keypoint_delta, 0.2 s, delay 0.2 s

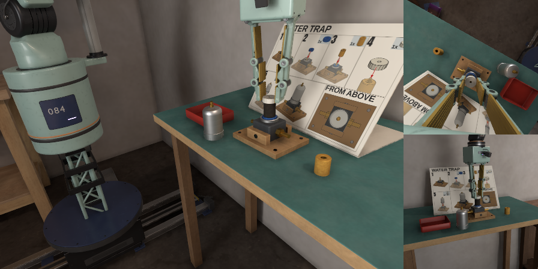R 152 193 620, 0 100 0, -79 0 61, 35. Camera 330, -4 43 90, 100 9 0

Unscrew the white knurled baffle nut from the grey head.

R500499500502500534498500466
